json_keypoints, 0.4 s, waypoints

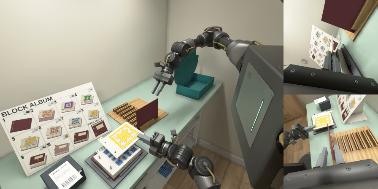R 487 -281 195, 34 63 -70, 88 -47 0, 22. L 500 -42 82, 95 -30 -2, -5 -9 -99, 3. Base. Camera 299 459 620, 30 -82 -50, -95 -32 -5
{"right": {"points": [446.4, -356.3, 279.0, 468.2, -271.1, 194.8, 505.0, -290.9, 194.6]}, "left": {"points": [385.2, -6.0, 85.0, 499.0, -43.0, 71.0, 500.2, -40.9, 93.8]}, "base": [0.0, 0.0, 0.000]}

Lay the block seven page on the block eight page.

{"left": {"points": [372.7, 0.7, 83.9, 489.3, -26.6, 71.0, 490.2, -24.6, 91.2]}}
